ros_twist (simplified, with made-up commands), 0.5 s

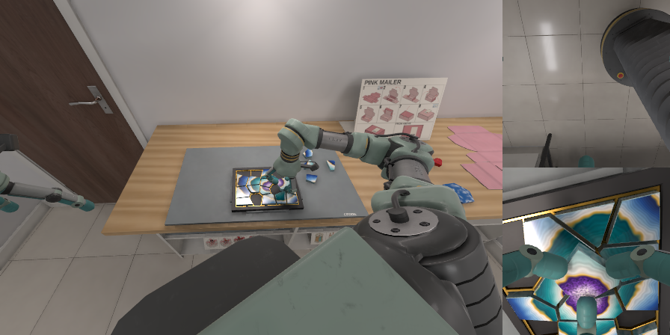R 379 -358 56, 0 0 -100, -33 94 0, 36, tips 0 -25 132, 23 13 132, -23 14 132. L 395 220 316, 0 0 -100, 0 -100 0, 142, tips 0 82 147, 71 -41 147, -71 -41 147. Base. Head -31 48. Camera 93 -41 611, 57 -34 -75, -51 -86 0

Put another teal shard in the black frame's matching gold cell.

right_twist: {linear: {x: 0.009, y: 0.025, z: -0.014}, angular: {x: 0.00, y: 0.00, z: -0.28}}
right_gripper: {position: 0.021}
right_thumb: {thumb_x: 0.000, thumb_y: -0.005, thumb_z: 0.001}
right_index: {index_x: 0.003, index_y: 0.005, index_z: 0.003}
right_middle: {middle_x: -0.004, middle_y: 0.003, middle_z: 0.003}
left_twist: {linear: {x: 0.000, y: 0.001, z: 0.000}, angular: {x: 0.00, y: 0.00, z: 0.00}}
left_gripper: {position: 0.142}
left_thumb: {thumb_x: 0.000, thumb_y: 0.000, thumb_z: 0.000}
left_index: {index_x: 0.000, index_y: 0.000, index_z: 0.000}
left_middle: {middle_x: 0.000, middle_y: 0.000, middle_z: 0.000}
cmd_vel: {linear: {x: 0.000, y: 0.000}, angular: {z: 0.000}}
head: {pan: 0.00, tilt: 0.00}
